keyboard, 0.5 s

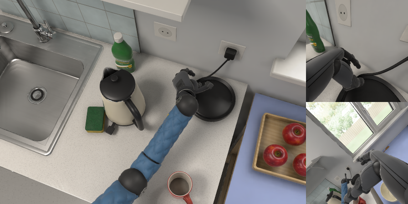R 177 699 -173, -50 16 85, 86 1 50, 96, tips 17 -13 122, 29 106 124, 6 107 125, -18 107 121. L 100 1065 539, 49 79 37, 61 0 -79, 17, tips 16 -22 123, 25 -67 125, 6 -44 75, -13 -40 66. Camera 1114, -5 92 39, 100 5 0

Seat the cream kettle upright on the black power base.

L> a4 r9 s4 x1 thumb 0 -2 -1
